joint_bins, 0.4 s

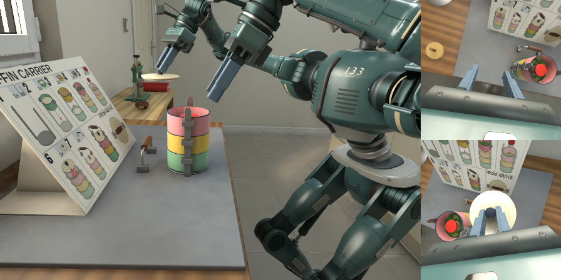R joints 107 42 -78 90 -98 87 38, 579 -201 256, 55 10 -83, 16 -99 -1, 23. L joints 112 40 -83 89 -89 86 32, 558 167 255, 47 -16 -87, -33 -94 0, 55. Torso joints 251. Base. Camera 754 647 349, -35 -87 -34, -93 36 4

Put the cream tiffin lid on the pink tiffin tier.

138 100 129 143 138 131 150 0 128 128 128 128 128 128 128 126 127 128 128 128
